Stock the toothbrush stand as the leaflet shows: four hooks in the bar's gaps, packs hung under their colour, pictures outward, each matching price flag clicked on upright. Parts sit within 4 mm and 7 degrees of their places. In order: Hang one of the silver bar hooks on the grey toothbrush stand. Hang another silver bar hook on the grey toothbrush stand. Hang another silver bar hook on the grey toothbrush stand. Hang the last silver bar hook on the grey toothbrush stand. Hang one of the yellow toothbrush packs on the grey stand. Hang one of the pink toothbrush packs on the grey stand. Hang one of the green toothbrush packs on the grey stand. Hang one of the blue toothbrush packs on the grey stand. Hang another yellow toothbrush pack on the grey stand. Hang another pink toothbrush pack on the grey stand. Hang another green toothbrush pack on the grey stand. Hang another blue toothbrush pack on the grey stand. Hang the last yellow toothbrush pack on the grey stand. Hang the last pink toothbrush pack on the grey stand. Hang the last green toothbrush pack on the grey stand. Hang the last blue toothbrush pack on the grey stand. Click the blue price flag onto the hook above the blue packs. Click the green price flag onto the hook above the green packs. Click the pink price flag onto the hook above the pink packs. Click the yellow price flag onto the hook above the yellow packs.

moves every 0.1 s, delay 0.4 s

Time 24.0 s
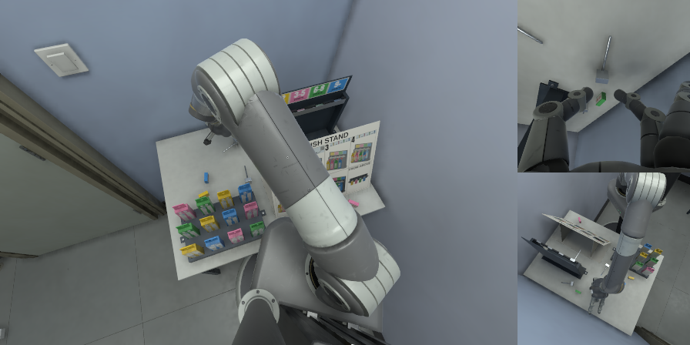C564 R468696391520593530424496565036t500469676i530624657m500529678r470625657e489558313 E514564

R503517502
R503520502500499499500
R501518501
R500515500
R500512500
R501508500500499501500
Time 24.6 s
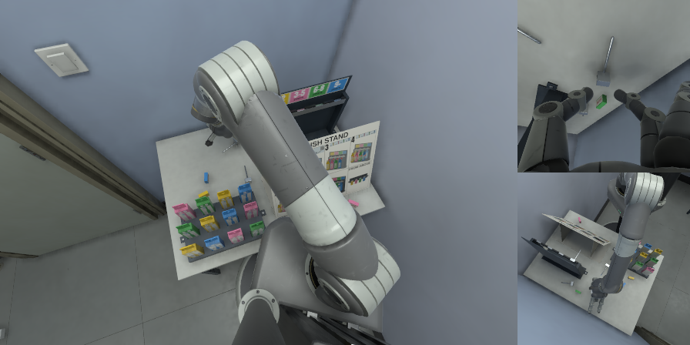C564 R469700391520594529424496565036t500469676i530624657m500529678r470625657e488561315 E514564

hold
hold
hold
hold
R499499499t500506500m500494500
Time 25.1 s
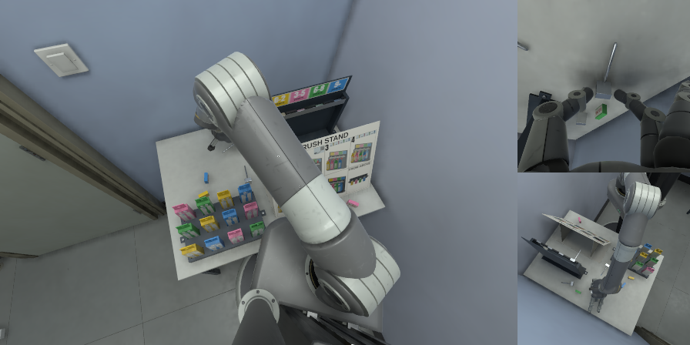C564 R469708392520593529423497564036t500469676i530624657m500529678r470625657e486566317 E514564

hold
R500499499m500494500
Rm500498500
Rt500503499i500499501m500494498r500498502
Ri500496504r500493506
Rt500504499i500494505m500493498
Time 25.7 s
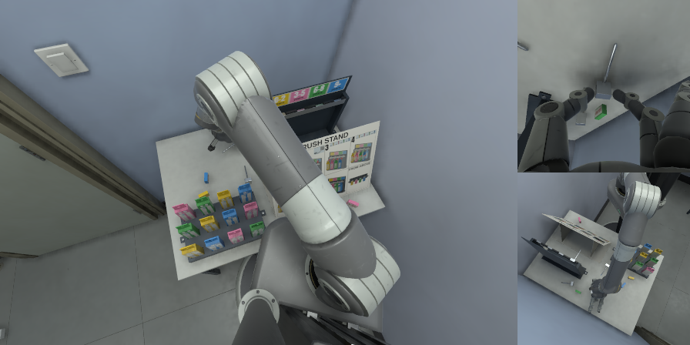C564 R469707392520593530423496563029t500472676i530624657m500525678r470625657e486566317 E514564

Rt500504499i500493505r500493506
R500498500i500495504r500494505
R500490500i500493505
R502479500500499500500i500492506r500498501
R507467497500495500500i500494504
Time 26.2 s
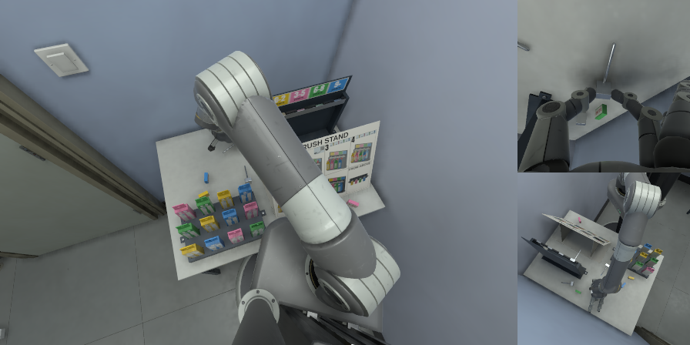C564 R469707391520593530423496563025t500474676i530621660m500523678r470620661e486566317 E514564

R513456492500491500500i500496503
R519447487499486500500
R523442485499481500500
R526441484499479501500
R528441484498479500500
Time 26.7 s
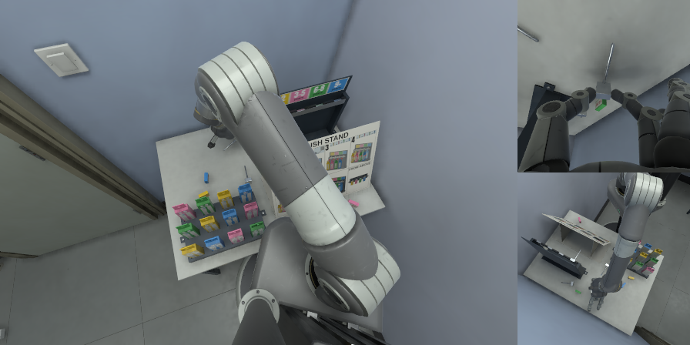C564 R471699391519593530420496560025t500475676i530611668m500522678r470612668e490559314 E514564

R529444485498479500500
R529448486498480500500
R530456490498481500500
R531465494498482500500
R533471497498483500500
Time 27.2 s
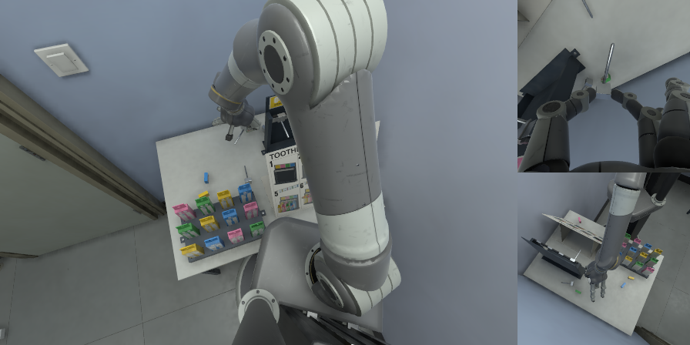C564 R483668383506594534405496529025t500475676i530609669m500522678r470609669e514532300 E514564

R536478501499484500500
R540486506499484500500
R543491509498484500500i500501499
R547496512499484500500
R550500514499484500500
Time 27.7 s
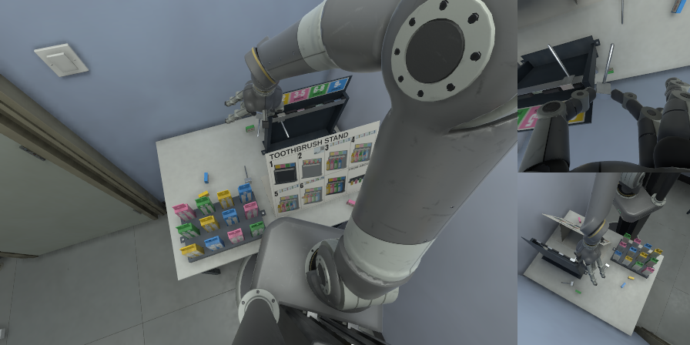C564 R499645378494594533400496493025t500475676i530609669m500522678r470609669e536520283 E514564

R546505516499486500500i500499501e518507516
R538510518499491500500
R525511514499496499500
R513509507500499499500i500501499
R504506502
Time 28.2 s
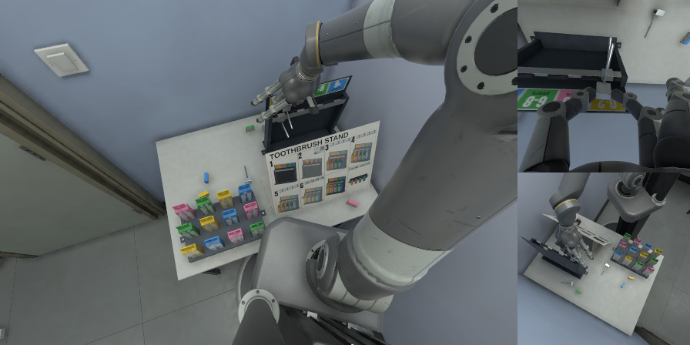C564 R524641383484595528407496463025t500475676i530610668m500522678r470609669e547520283 E514564

hold
R500500501t500504499i500499500
hold
hold
R500500500
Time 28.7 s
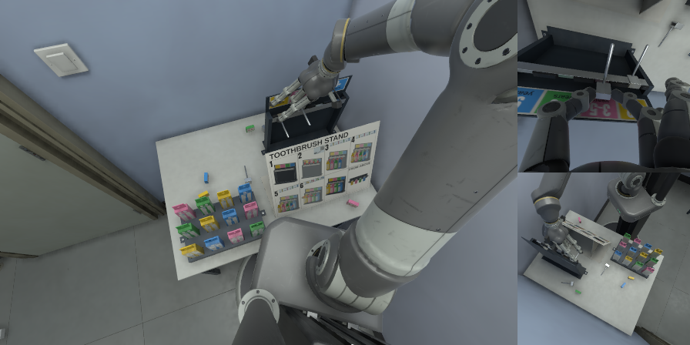C564 R536645389482595525411495455025t500475676i530609669m500522678r470609669e553523290 E514564

R500503501498501500500
R500505502497502499500
R500507502
R500506501499501500500
R500506499
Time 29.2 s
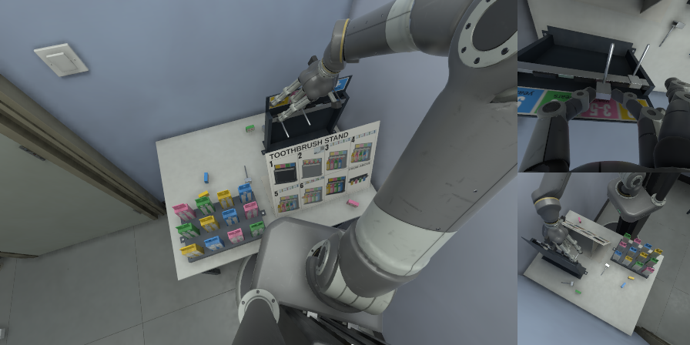C564 R536645389483595526411496455025t500475676i530608669m500522678r470609669e553523290 E514564

R500505500
R500504500
R500501500
hold
hold
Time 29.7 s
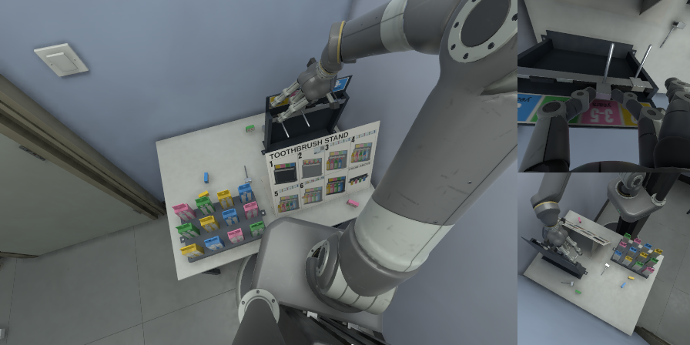C564 R536649390484596523410495457025t500475676i530608669m500522678r470609669e553525294 E514564

Rt500503499m500496499r500505497
Rt500501500m500499500r500502499
Rt500499500m500501500r500499500
Rt500498500m500502500r500498501
Rt500496500m500503500r500498501
